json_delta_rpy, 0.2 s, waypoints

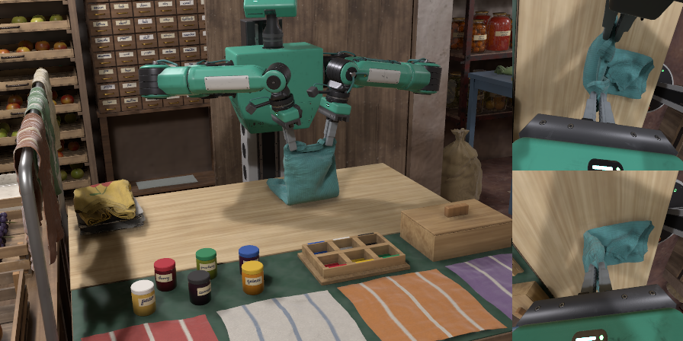R 591 -97 965, -5 21 -98, -99 -10 3, 6. L 584 18 965, -1 -20 -98, -100 -10 3, 6. Base. Camera 2206 -581 1462, -92 21 -32, 24 97 -4

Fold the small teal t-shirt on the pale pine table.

{"right": {"position": {"x": -41.2, "y": -0.2, "z": -10.0}, "rotation": {"roll": 0.0, "pitch": -0.4, "yaw": -0.4}, "grip": 0.05}, "left": {"position": {"x": -41.2, "y": -0.2, "z": -10.0}, "rotation": {"roll": 0.0, "pitch": 0.0, "yaw": 0.1}, "grip": 0.04}}
